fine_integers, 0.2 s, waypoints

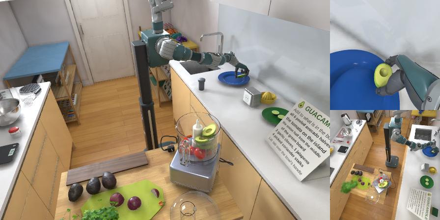R 756 -24 50, 9 -9 -99, 98 -18 11, 71, tips 15 4 125, 24 93 126, 6 87 125, -9 40 59, -21 40 54. Base. Camera -342 -1436 886, 22 80 -56, 95 -31 -7
75588,-2413,5026,23223,19215,269,7148,1496,371,12515,2425,9327,12551,589,8712,12549,-945,4004,5944,-2113,4011,5375,0,0,0

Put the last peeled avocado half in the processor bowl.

75630,-2417,6503,23224,19222,259,5648,1579,1718,12580,2316,8324,12635,614,8356,12516,-950,4060,5774,-2093,4060,5274,10,4,4
